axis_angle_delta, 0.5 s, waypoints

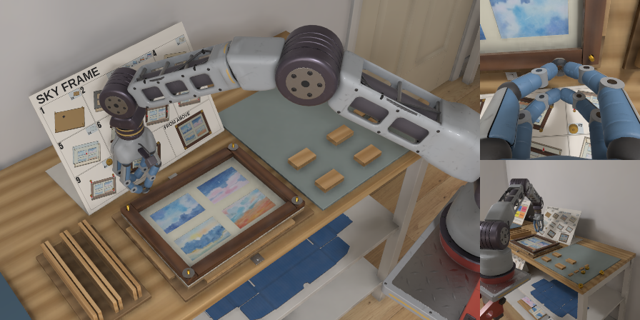R 938 343 888, -1 -1 -100, 20 98 -1, 7, tips 18 -10 147, 18 13 148, -18 6 146, -18 -6 146. Base. Camera 155 914 1919, 45 -53 -72, -76 -65 0

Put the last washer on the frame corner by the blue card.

position: 2.5 4.3 0.4; rotation: 0.66 -0.75 -0.03 0.5; gripper: 0.0; thumb: 0.0 1.0 -0.4; index: 0.0 -1.5 -0.6; middle: 0.0 -0.9 -0.4; ring: 0.0 0.9 -0.4
base: 0.0 0.0 0.0
